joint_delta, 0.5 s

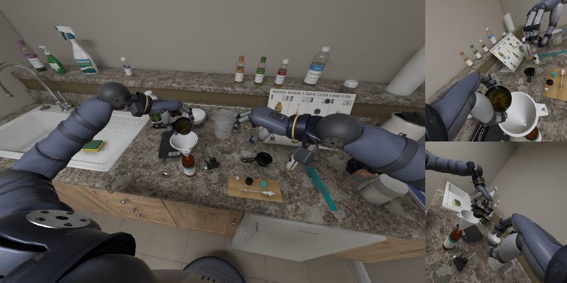R joints 84 42 -79 119 77 -29 13, 473 48 1219, 19 51 -84, 29 79 54, 30, tips 15 24 124, 24 69 125, 6 69 125, -10 41 66, -21 39 59. L joints 22 68 -3 121 87 -63 6, 485 270 1184, 16 -30 -94, -83 48 -29, 57, tips 15 -10 124, 24 -83 125, 6 -82 125, -11 -43 56, -22 -42 51. Torso joints 802. Base. Head 19 45. Camera 127 27 1516, 67 24 -71, 33 -94 0

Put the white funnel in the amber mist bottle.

R500500500500499500501501t500500500m500499500r500500500l500500500 L382495593554454584406485t501481498i499508499m500509498r500500500l501501501 B500500500 E499500
